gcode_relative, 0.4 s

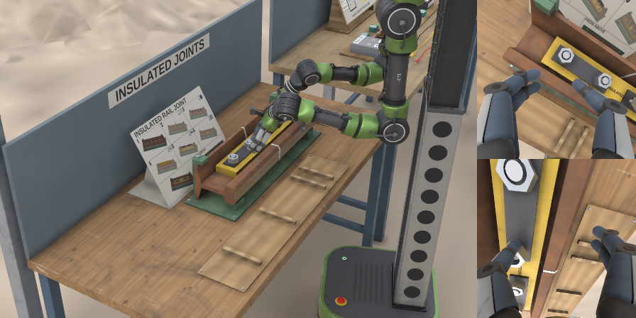R 424 -58 144, 0 0 -100, -100 2 0, 113, tips 0 -67 145, 12 62 147, -12 62 146. L 509 207 209, 51 2 -86, 12 -99 5, 49, tips 0 34 145, 12 -33 146, -12 -32 146. Base. Camera 201 2179 1415, 15 -83 -54, -98 -18 0

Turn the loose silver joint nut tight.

T1 G91 G1 X18.7 Y36.5 Z-1.8 A0.0 B0.0 C0.0 S106.3
T1 M100 (thumb) 0.0 2.2 1.1
T2 G91 G1 X-0.3 Y1.0 Z-0.1 A0.0 B0.0 C0.0 S49.5
M100 (base) -0.2 -0.2 0.0
